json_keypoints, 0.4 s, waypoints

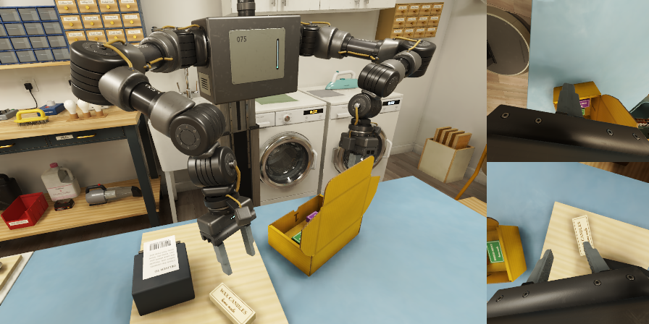R 607 -320 881, 25 8 -96, 31 -95 0, 57. L 478 140 893, 13 -19 -97, 98 -13 15, 0. Base. Camera 963 -462 1304, -81 37 -45, 44 90 -5
{"right": {"points": [576.4, -330.4, 996.5, 594.6, -283.7, 880.9, 618.5, -357.0, 880.7]}, "left": {"points": [462.2, 162.8, 1009.7, 487.4, 139.2, 894.3, 467.8, 141.8, 891.2]}, "base": [0.0, 0.0, 0.000]}

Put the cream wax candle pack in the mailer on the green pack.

{"right": {"points": [597.9, -364.7, 998.1, 614.5, -318.1, 882.2, 639.8, -390.9, 882.2]}, "left": {"points": [462.5, 163.2, 1009.5, 487.7, 139.6, 894.1, 468.1, 142.1, 891.1]}, "base": [-0.1, 0.0, 0.000]}
